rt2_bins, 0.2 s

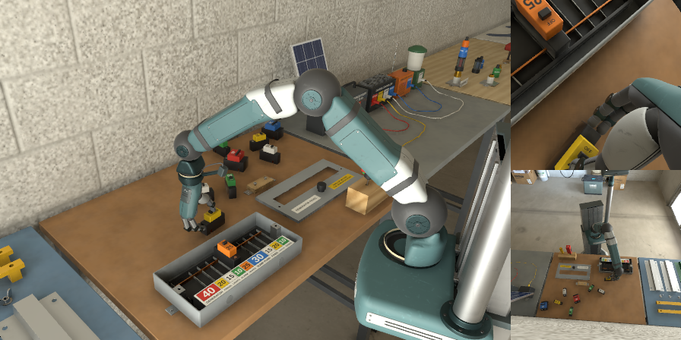R 591 0 852, -16 -58 -80, 22 77 -60, 43, tips 15 17 125, 21 75 126, 4 75 125. Base. Camera 89 872 1588, 33 -80 -50, -92 -39 2

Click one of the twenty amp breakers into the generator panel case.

0 132 126 128 128 128 87 183 128 128 128 128 125 128 128 126 129 128 128 128
